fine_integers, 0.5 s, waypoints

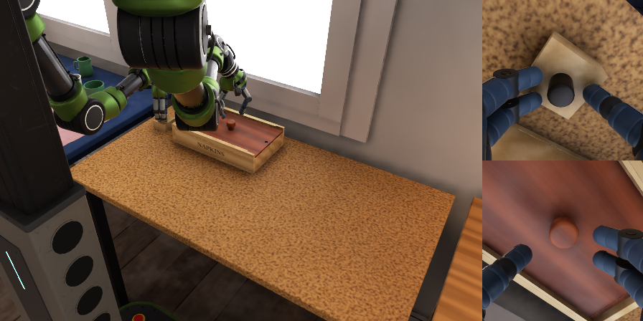R 643 51 139, -2 4 -100, -78 62 4, 50, tips 0 -34 146, 12 33 146, -12 33 147. L 602 336 54, 0 0 -100, 87 50 -1, 33, tips 0 26 145, 12 -24 147, -12 -24 146. Base. Camera -377 -662 863, 67 44 -60, 55 -83 0
64285,5146,13857,-13622,28288,771,5008,0,-3443,14581,1151,3289,14640,-1151,3260,14657,60201,33582,5380,-15690,-27203,88,3293,0,2569,14537,1151,-2438,14656,-1152,-2431,14612,0,0,0

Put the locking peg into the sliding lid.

60803,-4491,14144,-13613,28289,793,5376,0,-3648,14581,1151,3548,14638,-1151,3469,14656,60200,33578,5384,-15689,-27201,81,1595,0,1612,14536,1151,-1478,14656,-1152,-1759,14611,7,1,0
